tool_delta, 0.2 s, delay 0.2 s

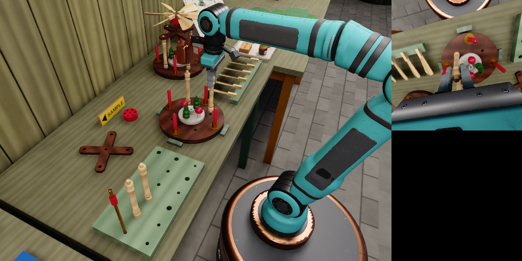R 59 565 861, 0 100 0, -43 0 -90, 20. Camera 742, 0 68 73, 100 0 0

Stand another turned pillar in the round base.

R499499518500500500489
